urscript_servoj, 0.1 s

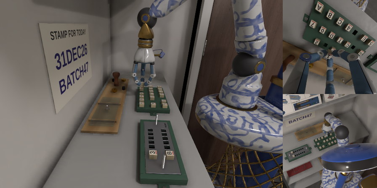R joints -14 18 -22 111 8 52 -103, 472 -36 79, 1 0 -100, -1 100 0, 17, tips 0 -17 147, 14 8 146, -14 8 147. Torso joints 478. Base. Camera 492 611 307, -3 -91 -40, -100 0 5
servoj([-0.2388, 0.3148, -0.3834, 1.9362, 0.1479, 0.9065, -1.7936])
rq_move(225)
set_thumb([0.000, -0.017, 0.147])
set_index([0.014, 0.008, 0.146])
set_middle([-0.014, 0.008, 0.147])
set_torso([0.478])
set_base([0.000, 0.000, 0.0000])

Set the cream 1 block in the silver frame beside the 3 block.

servoj([-0.3355, 0.2808, -0.3519, 1.9362, 0.1190, 0.9368, -1.6500])
rq_move(252)
set_thumb([0.000, -0.014, 0.145])
set_index([0.011, 0.006, 0.145])
set_middle([-0.010, 0.006, 0.145])
set_base([0.000, 0.000, -0.0003])
